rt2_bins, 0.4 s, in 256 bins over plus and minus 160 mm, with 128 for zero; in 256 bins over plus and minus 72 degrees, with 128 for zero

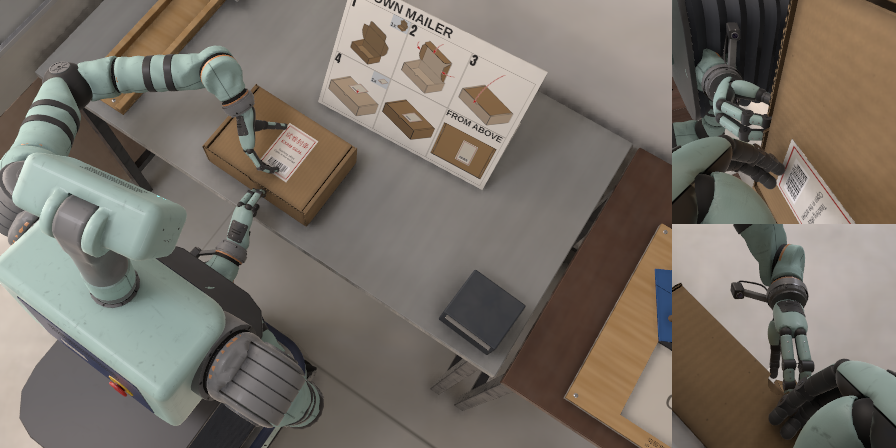R 370 43 38, 81 13 -57, 56 9 82, 24, tips 13 21 105, 18 58 105, 3 57 105. L 474 60 98, 42 -62 -67, 90 34 25, 79, tips 13 6 105, 18 -87 104, 4 -85 105. Base. Camera 51 -390 1318, 27 20 -94, 57 -82 -1

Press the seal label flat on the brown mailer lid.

0 128 128 128 128 128 128 176 128 128 128 128 128 128 128 129 127 128 128 130 128 128 128 2 128 128 128 128 129 128 128 128 128 128 128 128
